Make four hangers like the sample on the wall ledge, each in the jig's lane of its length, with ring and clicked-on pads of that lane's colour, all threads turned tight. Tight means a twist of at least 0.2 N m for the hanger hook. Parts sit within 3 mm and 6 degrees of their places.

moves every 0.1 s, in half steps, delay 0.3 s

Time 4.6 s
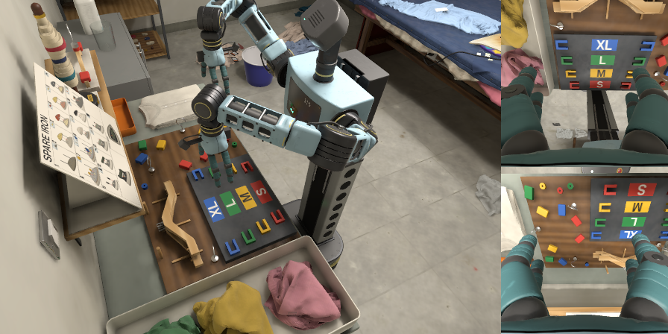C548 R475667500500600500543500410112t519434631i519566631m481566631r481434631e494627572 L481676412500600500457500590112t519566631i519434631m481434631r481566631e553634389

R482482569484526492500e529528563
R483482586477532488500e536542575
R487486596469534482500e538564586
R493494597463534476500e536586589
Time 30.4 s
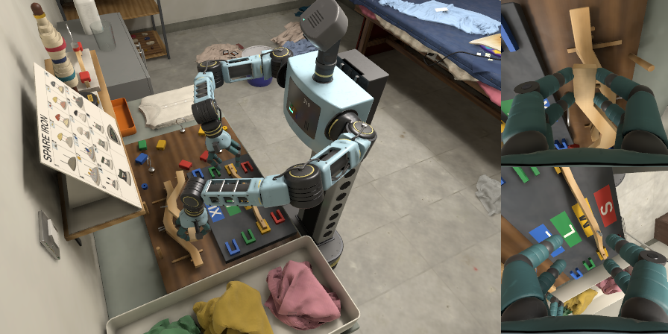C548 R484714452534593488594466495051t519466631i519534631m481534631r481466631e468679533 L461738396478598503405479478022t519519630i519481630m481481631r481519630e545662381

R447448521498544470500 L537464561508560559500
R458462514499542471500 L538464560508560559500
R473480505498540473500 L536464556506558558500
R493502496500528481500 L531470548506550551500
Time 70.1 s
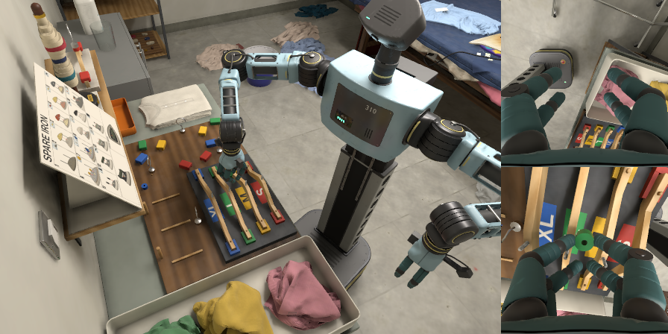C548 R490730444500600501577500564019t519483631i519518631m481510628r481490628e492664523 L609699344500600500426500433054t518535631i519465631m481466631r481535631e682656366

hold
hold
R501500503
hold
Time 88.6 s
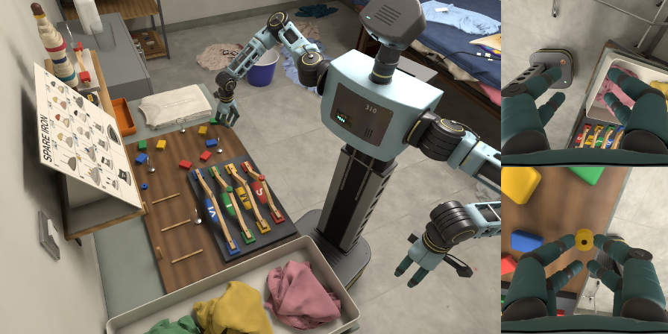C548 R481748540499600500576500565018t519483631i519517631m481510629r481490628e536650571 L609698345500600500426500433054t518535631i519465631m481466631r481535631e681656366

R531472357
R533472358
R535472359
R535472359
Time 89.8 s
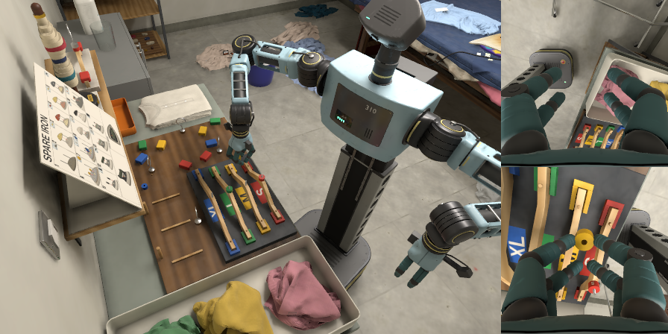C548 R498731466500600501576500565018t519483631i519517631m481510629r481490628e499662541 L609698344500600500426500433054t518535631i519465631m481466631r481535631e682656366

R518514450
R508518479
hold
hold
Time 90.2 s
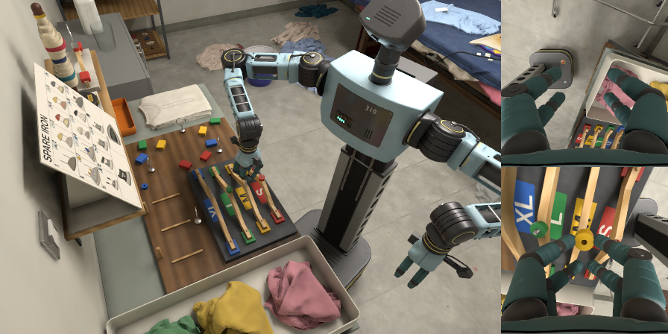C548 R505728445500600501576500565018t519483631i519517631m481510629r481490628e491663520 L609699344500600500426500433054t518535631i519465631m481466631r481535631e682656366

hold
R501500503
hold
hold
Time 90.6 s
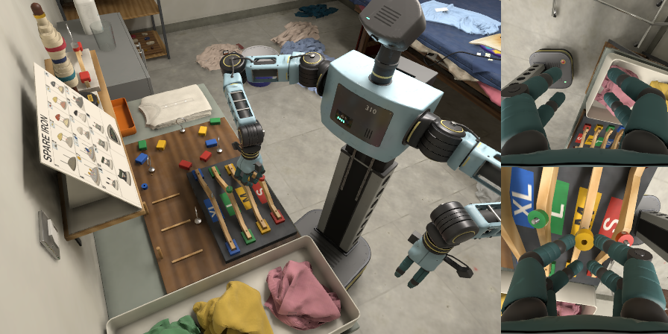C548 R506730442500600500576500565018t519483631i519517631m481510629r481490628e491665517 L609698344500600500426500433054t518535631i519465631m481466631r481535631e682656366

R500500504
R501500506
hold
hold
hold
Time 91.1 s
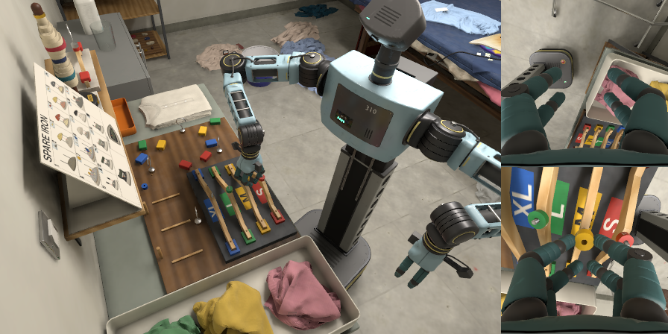C548 R506730442500600500576500565018t519483631i519517631m481510629r481490628e491665517 L609699344500600500426500433054t518535631i519465631m481466631r481535631e682656366

R499500502498500499500
R499502502496500500500
R499506502
R501512503
R501516503
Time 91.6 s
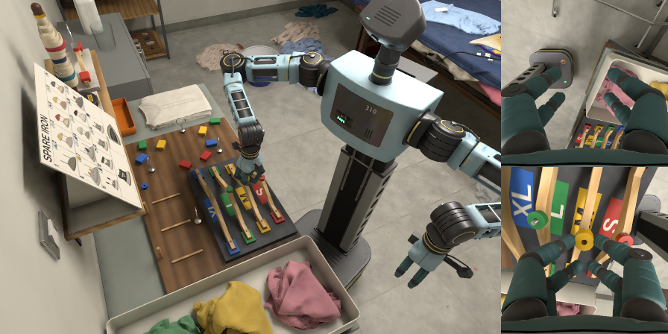C548 R506730443500600500576500565018t519483631i519517631m481510629r481490628e491665517 L609699344500600500426500433054t518535631i519465631m481466631r481535631e682656366

R501520503
R499522502
R501522503
R501520503
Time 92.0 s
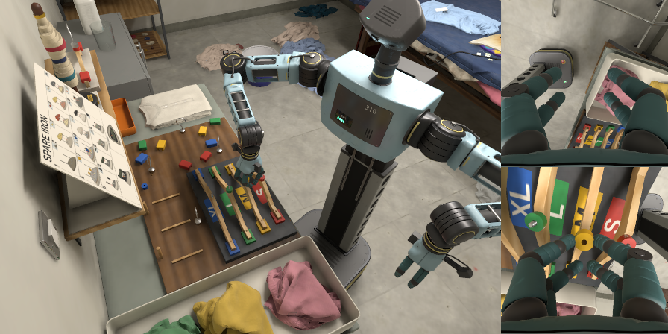C548 R505733443500600498576501565018t519483631i519517631m481510629r481490628e491665518 L609698344500600500426500433054t518535631i519465631m481466631r481535631e682656366

R501518503
hold
hold
hold
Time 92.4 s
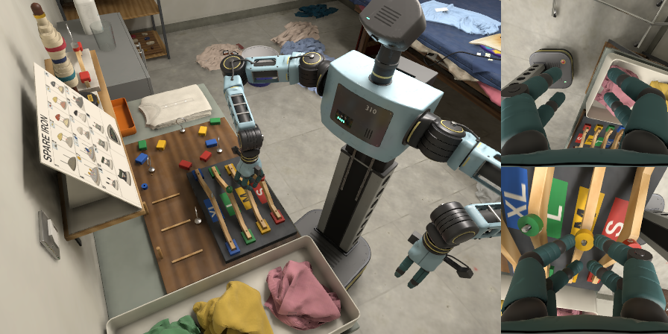C548 R505736443500600498576501565018t519483631i519517631m481510629r481490628e491667518 L609699344500600500426500433054t518535631i519465631m481466631r481535631e682656366

hold
Rt500503499i500496499
Rt500501500i500501500
Rt500498500i500502500m500502500r500498500
Rt500495500i500504500m500505500r500495500
Rt500489500i500510500m500513502r500486502
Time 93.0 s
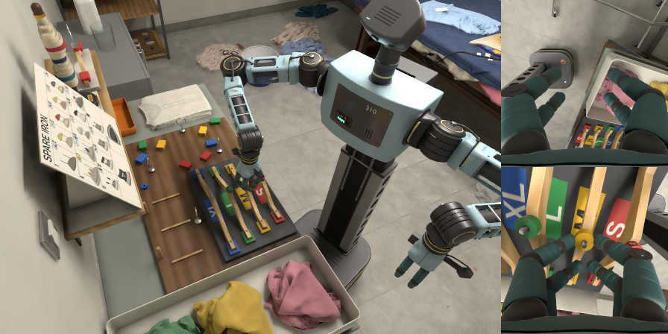C548 R505737443500600498576501565019t519483631i519518631m481510629r481490628e491667518 L609699344500600500426500433054t518535631i519465631m481466631r481535631e682656366

Rt500481500i500518500m500523502r500476502
Rm500522502r500478502
Rt500490500r500484501
Rr500491501
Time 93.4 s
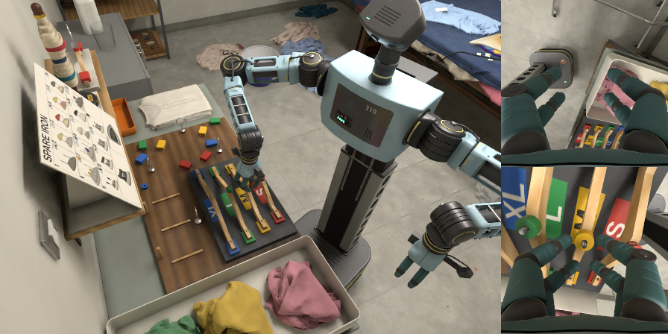C548 R505737443500600498576501565032t519475631i519524631m481517629r481483629e491667518 L609698344500600500426500433054t518535631i519465631m481466631r481535631e682656366

Rm500504500
R501488503500502500500
R498468506r500499500
R484462525500514500500
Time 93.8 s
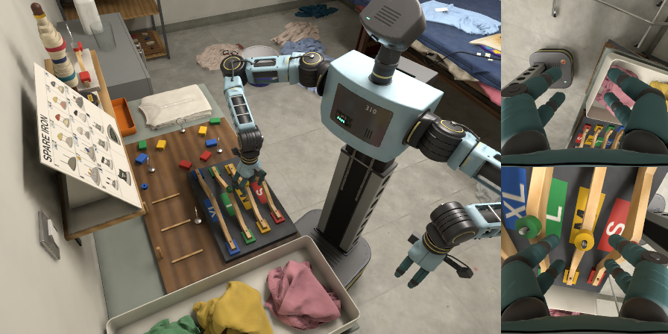C548 R505737443500600498576501565058t519463631i519537631m481536631r481464631e491667518 L609699344500600500426500433054t518535631i519465631m481466631r481535631e682656366

R459474554501530498500
R436498587502548497500
R420522608502560497500
R414538618504566498500
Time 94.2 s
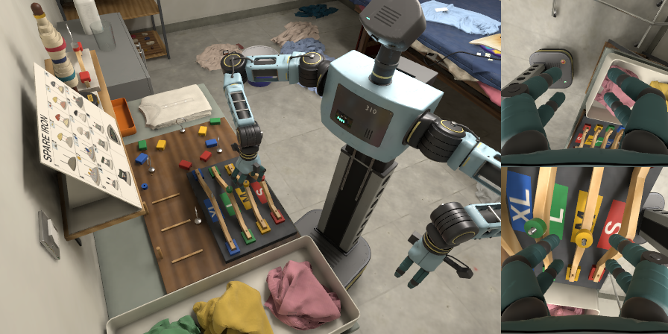C548 R504733445500600498579501561059t519462631i519537631m481537631r481463631e491666519 L609699344500600500426500433054t518535631i519465631m481466631r481535631e682656366

R411544619504566498500
R411544619504566498500
R412544620504566498500
R412544620504566498500
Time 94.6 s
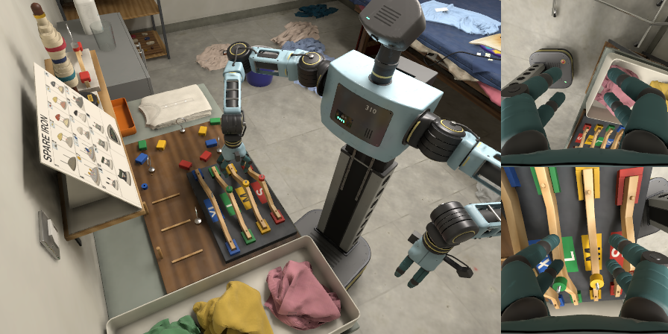C548 R490737463502600499596498530059t519462631i519537631m481537631r481463631e496664535 L609698344500600500426500433054t518535631i519465631m481466631r481535631e682656366

R412544620504568498500
R415542616504564498500
R419540610504562498500
R434540589503550499500
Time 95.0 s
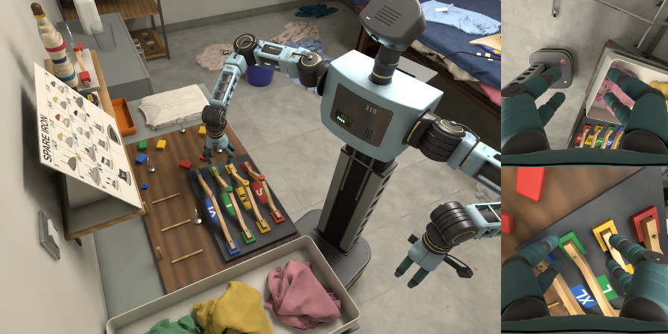C548 R474745483505600500599495489059t519462631i519537631m481537631r481463631e503662546 L609698344500600500426500433054t518535631i519465631m481466631r481535631e682656366

R456542558503532499500
R479536529502516501500
R494522510
hold
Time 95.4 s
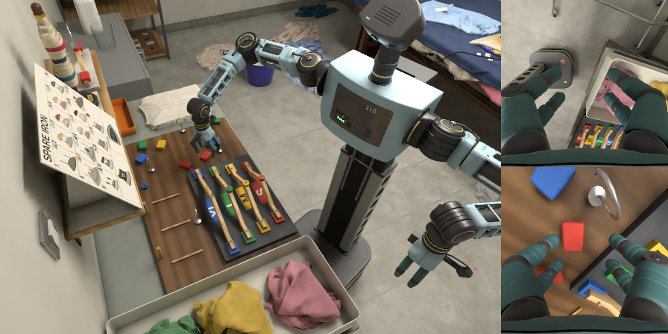C548 R460752501507600499589494455059t519462631i519537631m481537631r481463631e505662549 L609698344500600500426500433054t518535631i519465631m481466631r481535631e682656366

hold
hold
hold
hold
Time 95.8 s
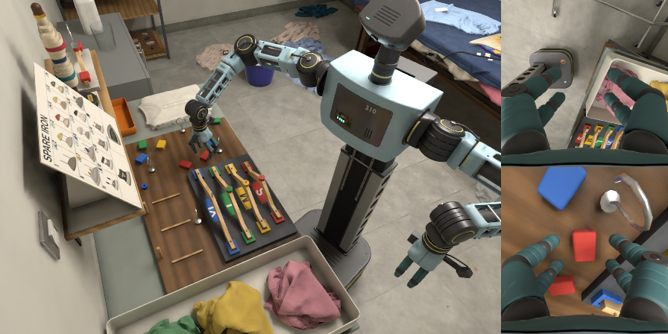C548 R458756503506600500587494451059t519462631i519537631m481537631r481463631e504663548 L609698344500600500426500433054t518535631i519465631m481466631r481535631e682656366

hold
R503498499
hold
R503498499
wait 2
R501524498t500512500i500488500m500488500r500512500
R500546500500498500500e485510479
R502544501t500512500i500488500m500488500r500512500
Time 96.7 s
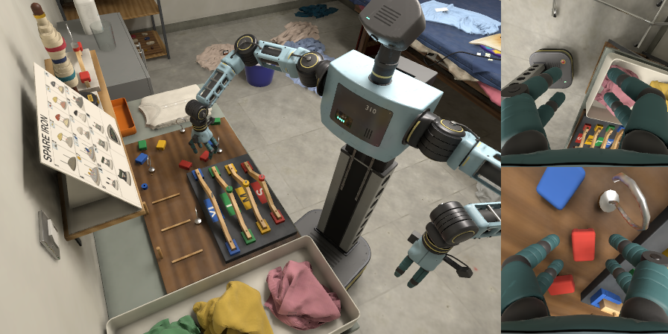C548 R458756503506600500587495452059t519462631i519537631m481537631r481463631e504663548 L609698344500600500426500433054t518535631i519465631m481466631r481535631e682656366

Rt500505500i500495500m500495500r500505500
Rt500508498i500488497m500489497r500512497
Rt500505500i500495500m500496500r500505500
Rt499500500i500499500m500499500r500502500
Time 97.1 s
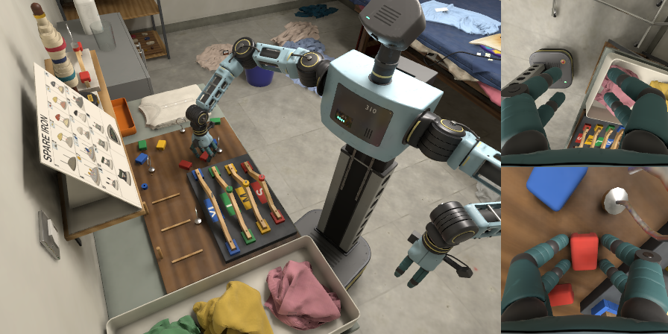C548 R458762503506600500588494452036t519474631i519526631m481526631r481474631e502665545 L609698344500600500426500433054t518535631i519465631m481466631r481535631e682656366

Rt500510497i500485495m500485496r500515495
Rt500520492i500469486m500470487r500530486
R500496500t500527487i500460478m500460478r500539478
R502480501t500526488r500538479
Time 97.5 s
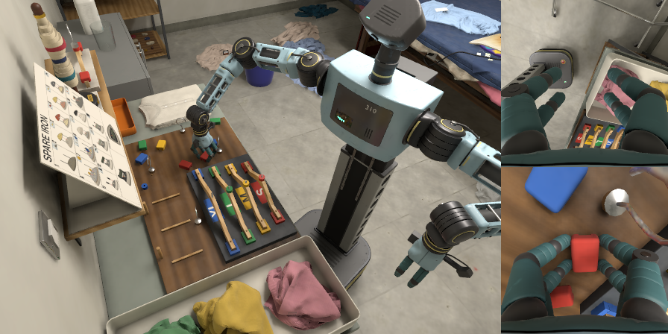C548 R458763503506600500588495452032t519477631i519524631m481524631r481476631e502665545 L609698344500600500426500433054t518535631i519465631m481466631r481535631e682656366

R504460498500498500500t500525489m500462479
R516432494500492500500
R533416485500482500500
R566422471500464500500
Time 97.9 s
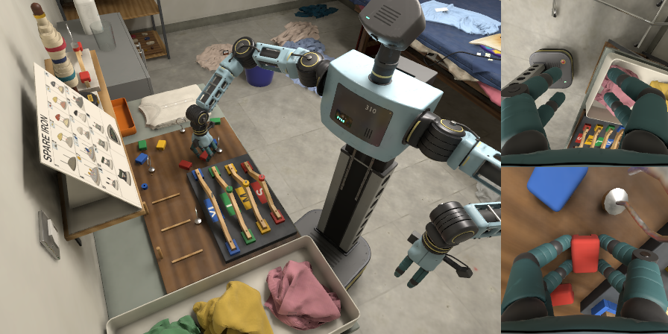C548 R458760503506600500588495453027t519479630i519523631m481522631r481479630e503664546 L609698344500600500426500433054t518535631i519465631m481466631r481535631e682656366

R594440456500446500500
R616464443501434498500
R626478440501428498500
R629488437501426498500
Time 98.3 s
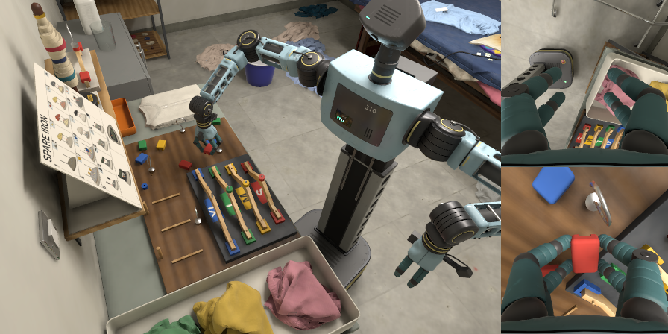C548 R465748499505600501594495465027t519479630i519523631m481522631r481479630e506660551 L609698344500600500426500433054t518535631i519465631m481466631r481535631e682656366

R628490436499426497500
R620492441499430497500
R608496450499438497500
R576510465499456497500
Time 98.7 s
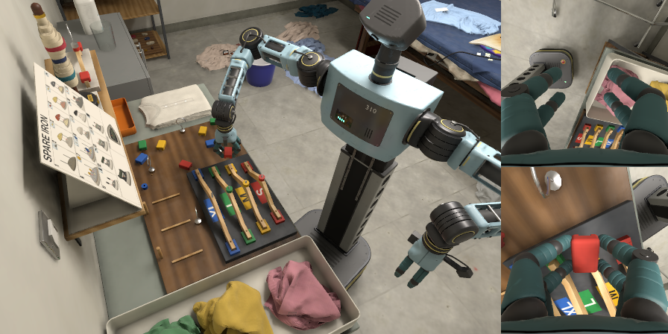C548 R486744489504600504600496507027t519479630i519523631m481522631r481479630e508659554 L609698344500600500426500433054t518535631i519465631m481466631r481535631e682656366

R545522481499474497500
R520522494
R508512498
hold
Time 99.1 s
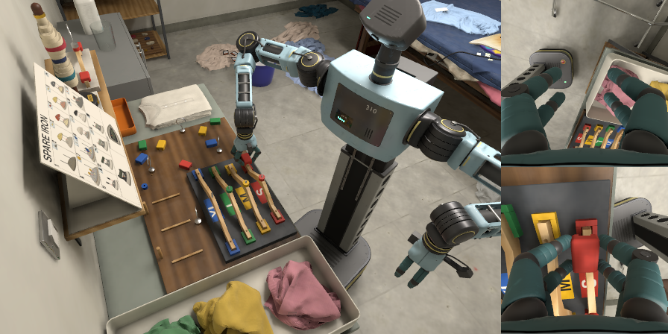C548 R504745481503600505591495541027t519479630i519523631m481522631r481479630e505662549 L609699344500600500426500433054t518535631i519465631m481466631r481535631e682656366

hold
hold
R500508500499498502500
R500516500
R500522500
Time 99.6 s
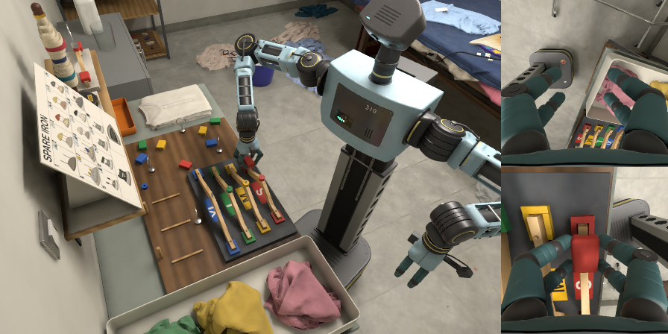C548 R505746480504600505590494542027t519479630i519523631m481522631r481479630e504663548 L609698344500600500426500433054t518535631i519465631m481466631r481535631e682656366

R502522501
R501516503
R500510507
R499504509
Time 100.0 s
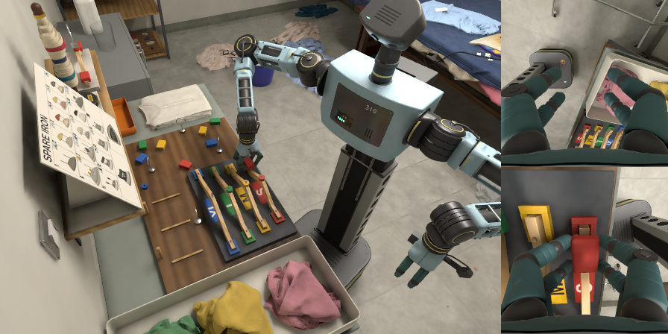C548 R504749480503600505590495543027t519479630i519523631m481522631r481479630e504663548 L609698344500600500426500433054t518535631i519465631m481466631r481535631e682656366

R499502509
R501504503
R501508498
R501516498t500524490m500461478r500537480
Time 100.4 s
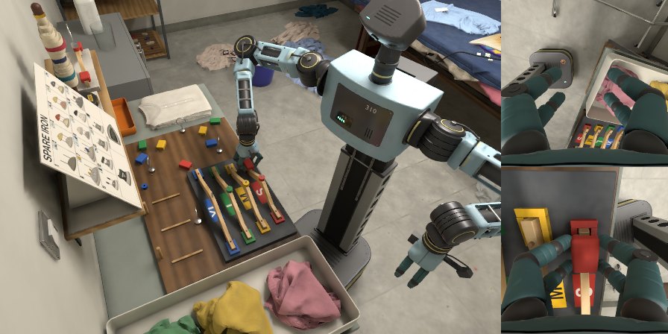C548 R504751481503600505590495543027t519479630i519522631m481522631r481479630e504664548 L609698344500600500426500433054t518535631i519465631m481466631r481535631e682656366

R501520498
R502522501
R502530501
Rt500524489i500462479m500463479r500537479
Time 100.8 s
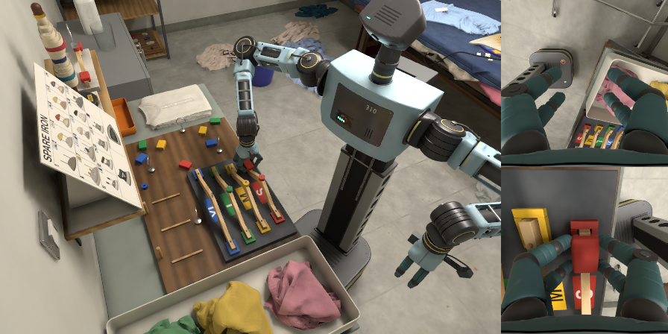C548 R504753481503600505590495543027t519479630i519522630m481522630r481479630e503664547 L609698344500600500426500433054t518535631i519465631m481466631r481535631e682656366

hold
hold
R502516501t500513496i500479492m500479492r500520492
R502508501t500500501i500499500m500500501r500499500
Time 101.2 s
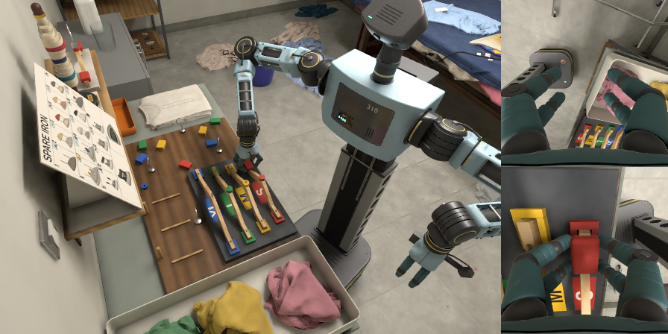C548 R504753481503600505590496543027t519479629i519522630m481522630r481479630e503665546 L610699344500600500426500433054t518535631i519465631m481466631r481535631e681656366

R502502501t500498500i500502500m500502500r500498500
R502494501t500496500i500504500m500504500r500496500
R500474500t500489500i500510500m500510500r500489500
R494454501497496501500t499484501i500515500m500515500r500485501
R471442508497488501500t499488502i500511501m500511501r500488501
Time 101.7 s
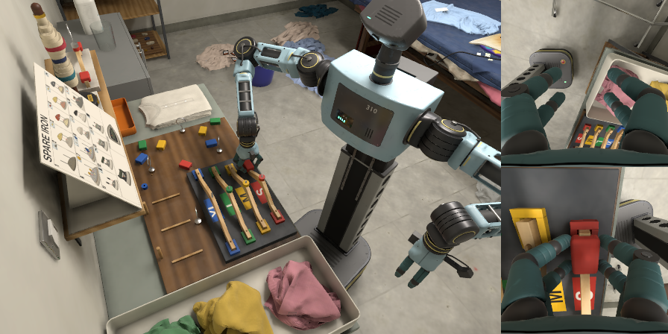C548 R504754481503600505590495543031t519477630i519524630m481524630r481477630e503665546 L609699344500600500426500433054t518535631i519465631m481466631r481535631e682656366

R438444513497480501500
R402464516498468499500
R377488519497460501500r500499500
R363504522497454501500
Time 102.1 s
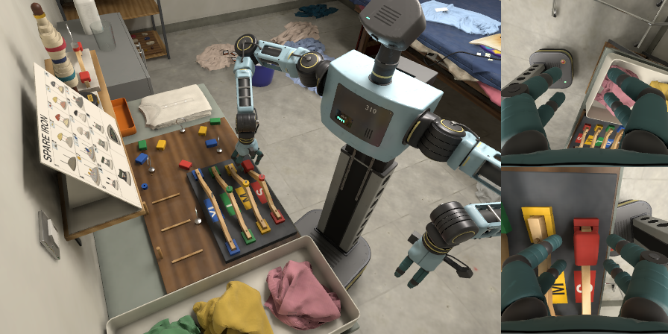C548 R503747481503600504589496546056t519463631i519536631m481536631r481465631e505662549 L609698344500600500426500433054t518535631i519465631m481466631r481535631e682656366

R359510525496454502500
R357510523498454503500e476506471
R360512523497454505500e472508461
R358510522497452505500e469510452
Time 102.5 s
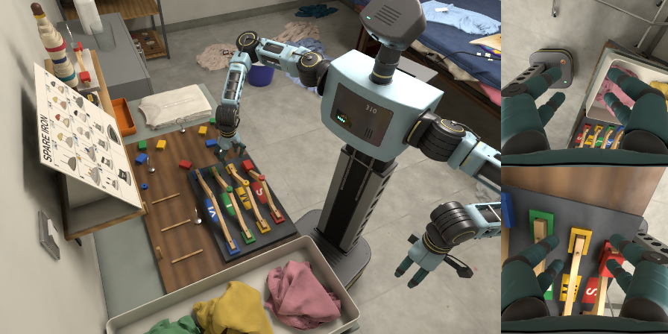C548 R480744484503600503574496567060t518462631i519538631m481538631r481462631e504661548 L609698344500600500426500433054t518535631i519465631m481466631r481535631e682656366

R361514521495454504500
R376526521498460503500
R399542517498466503500
R438550513500478504500
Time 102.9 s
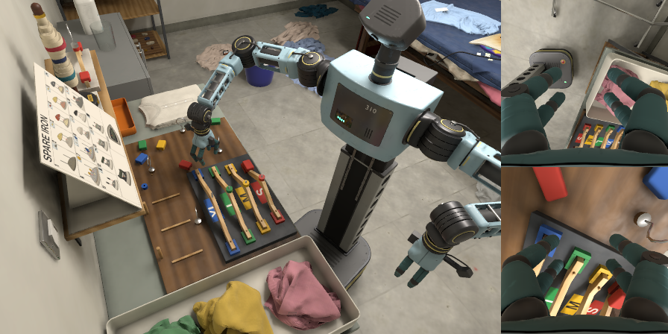C548 R458745487502600502556498583060t518462631i519538631m481538631r481462631e500663543 L609698344500600500426500433054t518535631i519465631m481466631r481535631e682656366

R470550507
R493534503
hold
hold
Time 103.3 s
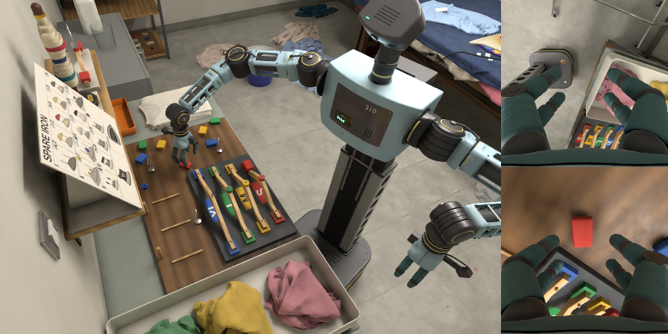C548 R439751489501600500537500593060t518462631i519538631m481538631r481462631e495667532 L609698344500600500426500433054t518535631i519465631m481466631r481535631e682656366

hold
R502500501500500500500
hold
hold
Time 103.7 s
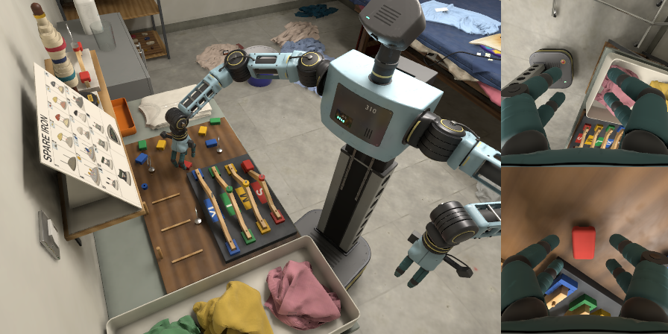C548 R438756490500600500536500593060t518462631i519538631m481538631r481462631e495669530 L609698344500600500426500433054t518535631i519465631m481466631r481535631e682656366

R499524502500502500500t500506500i500494500m500494500r500506500
R499546502t500512500i500488500m500488500r500512500
R500544500500502500500t500512500m500488500r500512500
Rt500512500i500488500m500488500r500512500
Rt500504499i500495499m500495499r500505499
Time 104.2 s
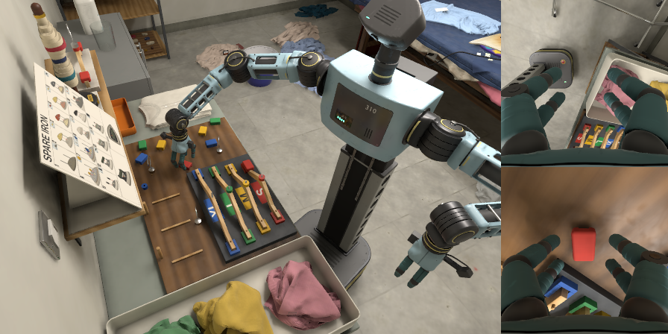C548 R438758490500600500536500593055t518465632i519536631m481536631r481464631e495669530 L609698344500600500426500433054t518535631i519465631m481466631r481535631e682656366

Rt500513496i500481494m500482494r500518494
Rt500504499i500494499m500495499r500505499
Rt500514496i500480494m500480494r500520494
Rt500523491i500467485m500467485r500533485
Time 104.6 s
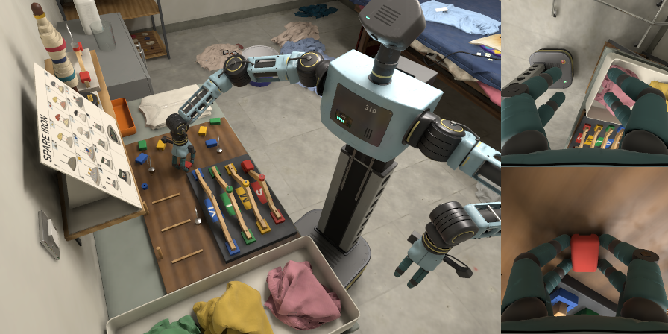C548 R438763489500600500537500593032t518476631i519525631m481524631r481476631e495672527 L609698344500600500426500433054t518535631i519465631m481466631r481535631e682656366

R502496501t500527487i500460478m500461478r500539479
R502476501
R506448499t500526488m500461478
R522416488500504500500
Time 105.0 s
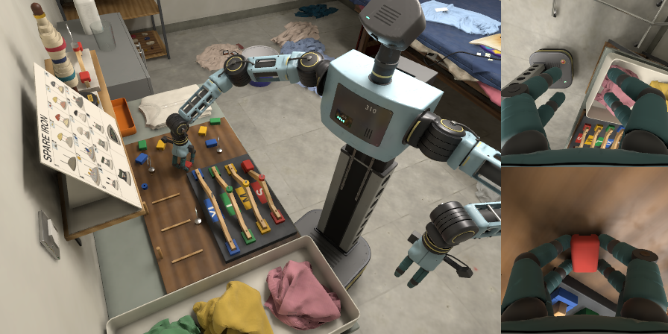C548 R438762490500600500537500593027t518479630i519523631m481522631r481479630e495672527 L609698344500600500426500433054t518535631i519465631m481466631r481535631e682656366

R544398471500510500500t500525489
R575406448500518500500
R601424429500524500500
R621442418501528498500
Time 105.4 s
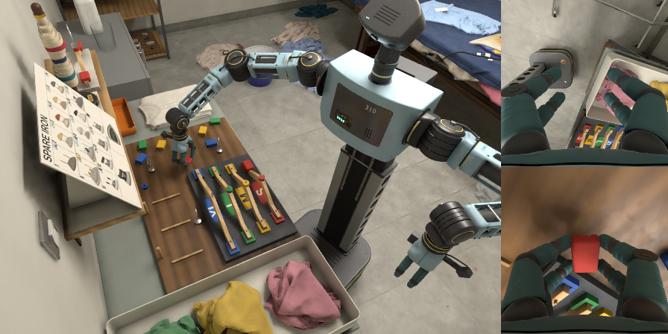C548 R439753488500600500538500592027t518480630i519523631m481522631r481479630e495669531 L609698344500600500426500433054t518535631i519465631m481466631r481535631e682656366

R627450412499528497500
R627456412499530497500e494488491
R628458413499530497500
R629458411499530497500
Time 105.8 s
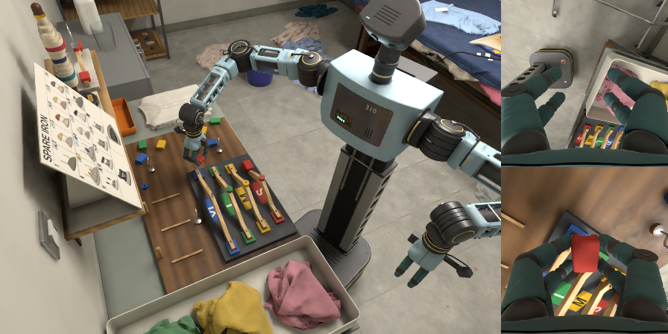C548 R457740476499600500551500586027t518480630i519523631m481522631r481479630e497663538 L609698344500600500426500433054t518535631i519465631m481466631r481535631e682656366

R629456411499530497500
R629456411499530497500
R629458411499530497500
R629458411498528499500
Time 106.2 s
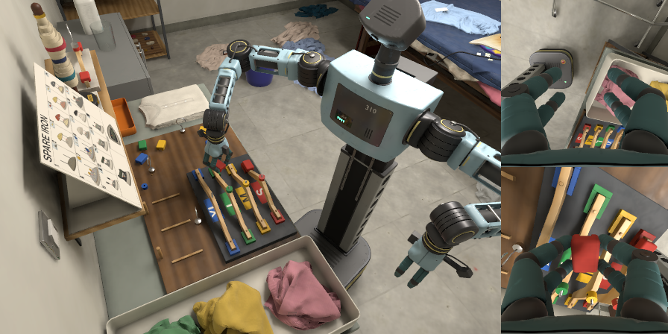C548 R479732461499600500565500576027t518480630i519523631m481522631r481479630e496662535 L609698344500600500426500433054t518535631i519465631m481466631r481535631e682656366

R629458411498528499500e476498395
R629464411498530499500e482500382
R628478413499530497500e490502373
R621516418499528497500e501520375
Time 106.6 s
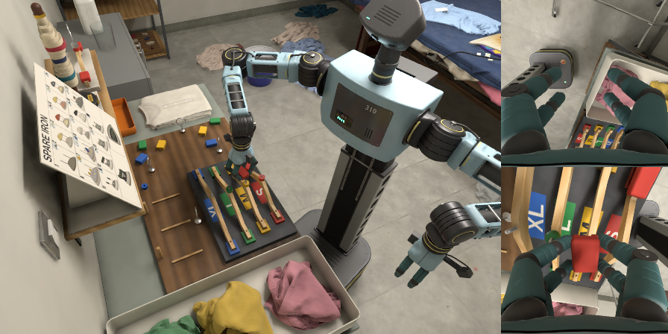C548 R501725446499600500578501563027t518480630i519523631m481522631r481479630e492663524 L609698344500600500426500433054t518535631i519465631m481466631r481535631e682656366

R607558428499524497500e513534383
R576598451499518497500
R546616472498510499500
R521608490
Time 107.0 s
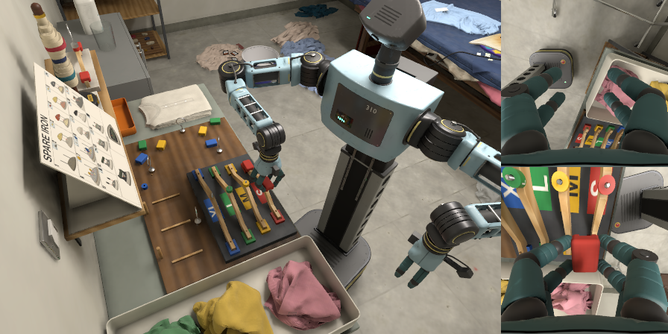C548 R523723431499600500588500548027t518480630i519523631m481522631r481479630e490663503 L609699344500600500426500433054t518535631i519465631m481466631r481535631e682656366

R507584500
R502550504
hold
hold
